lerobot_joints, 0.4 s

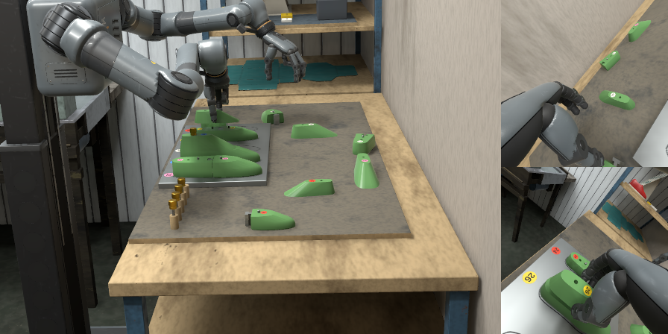R joints 55 29 -71 119 59 -60 5, 364 153 101, 0 -1 -100, -2 100 -1, 32, tips 17 21 123, 26 70 125, 6 71 124, -13 42 57. L joints 13 72 -13 118 65 -62 16, 560 320 170, 0 0 -100, -94 35 0, 74, tips 17 -1 123, 28 -92 125, 6 -92 125, -13 -40 66. Torso joints 715. Base. Camera 610 -1867 634, -7 94 -32, 100 6 -4
{"right_j1.pos": 55.4, "right_j2.pos": 29.0, "right_j3.pos": -71.4, "right_j4.pos": 119.4, "right_j5.pos": 58.6, "right_j6.pos": -60.4, "right_j7.pos": 5.1, "right_grip.pos": 34, "right_thumb_x.pos": 16.7, "right_thumb_y.pos": 21.3, "right_thumb_z.pos": 123.4, "right_index_x.pos": 25.6, "right_index_y.pos": 69.5, "right_index_z.pos": 124.7, "right_middle_x.pos": 5.6, "right_middle_y.pos": 70.7, "right_middle_z.pos": 124.2, "right_ring_x.pos": -13.5, "right_ring_y.pos": 42.1, "right_ring_z.pos": 57.2, "left_j1.pos": 12.9, "left_j2.pos": 72.0, "left_j3.pos": -12.8, "left_j4.pos": 118.4, "left_j5.pos": 65.2, "left_j6.pos": -62.4, "left_j7.pos": 16.4, "left_grip.pos": 77, "left_thumb_x.pos": 16.5, "left_thumb_y.pos": -0.9, "left_thumb_z.pos": 123.4, "left_index_x.pos": 27.6, "left_index_y.pos": -91.6, "left_index_z.pos": 125.0, "left_middle_x.pos": 5.6, "left_middle_y.pos": -92.0, "left_middle_z.pos": 125.0, "left_ring_x.pos": -13.1, "left_ring_y.pos": -40.2, "left_ring_z.pos": 66.5, "t1.pos": 715.2, "forward.pos": 0.0, "left.pos": 0.0, "turn_left.pos": 0.0}

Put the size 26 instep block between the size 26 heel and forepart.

{"right_j1.pos": 54.9, "right_j2.pos": 28.1, "right_j3.pos": -72.2, "right_j4.pos": 118.7, "right_j5.pos": 57.3, "right_j6.pos": -59.8, "right_j7.pos": 5.4, "right_grip.pos": 18, "right_thumb_x.pos": 18.7, "right_thumb_y.pos": 40.0, "right_thumb_z.pos": 119.4, "right_index_x.pos": 24.6, "right_index_y.pos": 60.2, "right_index_z.pos": 122.6, "right_middle_x.pos": 5.6, "right_middle_y.pos": 62.6, "right_middle_z.pos": 121.6, "right_ring_x.pos": -13.2, "right_ring_y.pos": 41.3, "right_ring_z.pos": 57.6, "left_j1.pos": 13.0, "left_j2.pos": 71.9, "left_j3.pos": -12.8, "left_j4.pos": 118.3, "left_j5.pos": 65.2, "left_j6.pos": -62.4, "left_j7.pos": 16.4, "left_grip.pos": 78, "left_thumb_x.pos": 16.4, "left_thumb_y.pos": -1.0, "left_thumb_z.pos": 123.4, "left_index_x.pos": 27.2, "left_index_y.pos": -91.8, "left_index_z.pos": 125.0, "left_middle_x.pos": 5.6, "left_middle_y.pos": -92.6, "left_middle_z.pos": 125.0, "left_ring_x.pos": -13.2, "left_ring_y.pos": -40.2, "left_ring_z.pos": 66.6, "t1.pos": 715.3, "forward.pos": 0.0, "left.pos": 0.0, "turn_left.pos": 0.0}
